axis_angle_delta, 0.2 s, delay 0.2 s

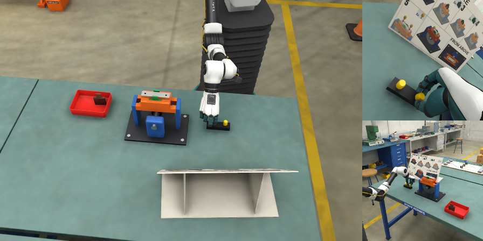R 659 -290 903, 0 1 -100, 97 -24 0, 13, tips 15 30 125, 24 57 125, 6 59 125, -10 40 66, -21 39 59. Base. Camera 1425 -546 1946, -60 10 -79, 15 99 0

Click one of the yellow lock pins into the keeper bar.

position: 0.0 0.0 0.4; gripper: 0.0; thumb: 0.1 1.8 -0.5; index: -0.2 -1.1 -0.3; middle: 0.0 -0.5 -0.3; ring: 0.0 0.0 -0.4; little: 0.1 0.1 -0.4
base: 0.0 0.0 0.0
